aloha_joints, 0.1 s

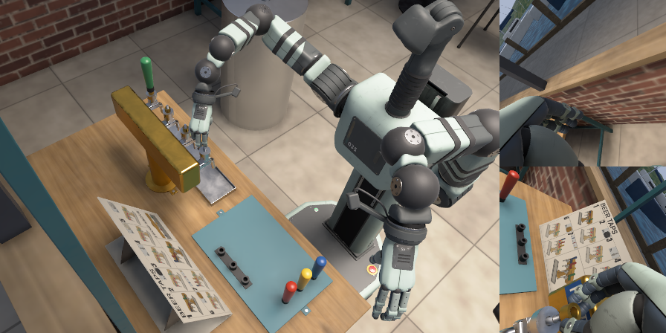R joints 149 70 47 108 59 -24 -87, 465 -312 298, 0 0 -100, 75 66 0, 12, tips 12 27 105, 20 52 105, 5 51 105, -8 35 50. L joints 166 4 17 71 74 -48 -13, 498 301 542, 1 0 -100, -66 -75 -1, 81, tips 13 10 103, 18 -89 104, 3 -89 105, -11 -90 102. Torso joints 690. Base. Camera 862 337 1237, -39 -43 -81, -80 60 7
[2.889, 0.073, 0.289, 1.232, 1.283, -0.831, -0.233, 1.00, 0.013, 0.010, 0.103, 0.018, -0.089, 0.104, 0.003, -0.089, 0.105, -0.011, -0.090, 0.102, 2.599, 1.223, 0.823, 1.881, 1.024, -0.413, -1.510, 0.15, 0.012, 0.027, 0.105, 0.020, 0.052, 0.105, 0.005, 0.051, 0.105, -0.008, 0.035, 0.050, 0.690, 0.000, 0.000, 0.000]

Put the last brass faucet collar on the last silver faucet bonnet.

[2.889, 0.073, 0.289, 1.232, 1.283, -0.831, -0.233, 1.00, 0.013, 0.010, 0.103, 0.018, -0.089, 0.104, 0.003, -0.089, 0.105, -0.011, -0.090, 0.102, 2.572, 1.244, 0.805, 1.900, 0.992, -0.379, -1.521, 0.00, 0.014, 0.034, 0.103, 0.019, 0.048, 0.105, 0.005, 0.049, 0.105, -0.008, 0.035, 0.050, 0.690, 0.000, 0.000, 0.000]
